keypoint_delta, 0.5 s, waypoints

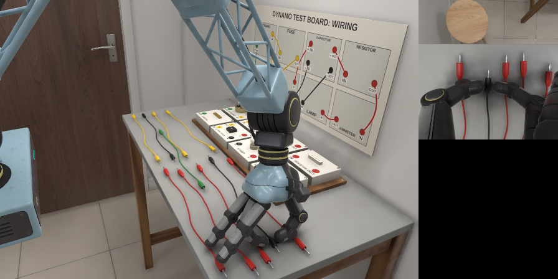R 134 498 498, 2 96 -27, -93 -8 -35, 15, tips 0 -20 157, 30 125 157, 0 18 160, -30 125 157. Camera 503, 0 46 89, 100 0 0

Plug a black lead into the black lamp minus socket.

R501498500486499496510501504t500506501i500500500m500492500r500500500
